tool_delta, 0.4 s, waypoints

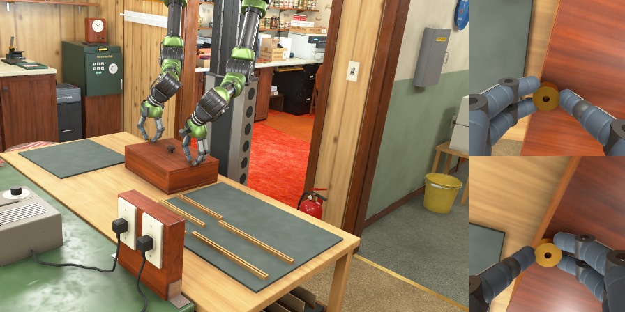R -290 564 1722, 1 100 -1, 95 -1 -31, 17, tips 0 -19 144, 12 15 146, -12 16 147. L -97 563 1508, 0 100 -1, -78 0 63, 17, tips 0 19 145, 12 -15 147, -12 -16 147. Base. Camera 675, 3 34 94, 100 -9 0

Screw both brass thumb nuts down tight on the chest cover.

R499499500501501477504t500498500i500502500m500502500 L501500500500499476508t500504500i500495500m500496500 B500500500
